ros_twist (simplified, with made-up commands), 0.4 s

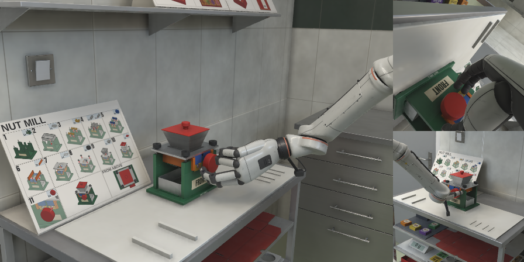R 670 91 112, 98 14 -12, -17 92 -34, 80, tips 21 16 177, 34 117 178, 9 117 178, -14 58 90, -31 57 81. Base. Camera -101 922 530, 69 -67 -27, -69 -72 2

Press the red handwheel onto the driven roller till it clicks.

twist: {linear: {x: -0.025, y: -0.005, z: 0.000}, angular: {x: 0.00, y: 0.00, z: 0.00}}
gripper: {position: 0.080}
thumb: {thumb_x: 0.000, thumb_y: 0.000, thumb_z: 0.000}
index: {index_x: 0.000, index_y: 0.000, index_z: 0.000}
middle: {middle_x: 0.000, middle_y: 0.000, middle_z: 0.000}
ring: {ring_x: 0.000, ring_y: -0.004, ring_z: 0.006}
little: {little_x: -0.001, little_y: -0.002, little_z: 0.007}
cmd_vel: {linear: {x: 0.000, y: 0.000}, angular: {z: 0.000}}
